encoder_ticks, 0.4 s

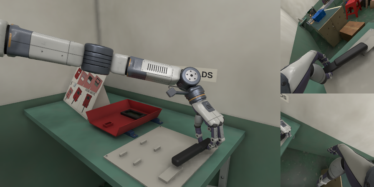R joints 81 65 -53 110 -108 91 -141, 541 -327 350, 0 0 -100, 100 0 0, 96, tips 15 -12 123, 21 106 124, 4 106 125, -13 107 122, -28 104 102. L joints 75 5 -89 33 116 -58 -66, 684 5 39, 0 1 -100, -16 99 1, 23, tips 16 -28 124, 23 -66 125, 6 -66 125, -9 -40 60, -21 -40 55. Torso joints 756. Base. Camera 250 -384 363, 43 86 -27, 89 -45 -1
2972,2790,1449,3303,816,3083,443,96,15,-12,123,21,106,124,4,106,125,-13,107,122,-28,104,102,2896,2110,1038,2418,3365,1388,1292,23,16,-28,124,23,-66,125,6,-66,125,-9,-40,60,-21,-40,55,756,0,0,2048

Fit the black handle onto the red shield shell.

2972,2791,1450,3303,816,3082,442,96,15,-12,123,21,106,124,4,106,125,-13,107,122,-28,104,102,2941,2345,969,2784,3344,1464,1458,8,18,-49,118,22,-53,122,5,-56,121,-9,-41,57,-21,-41,53,756,0,0,2048
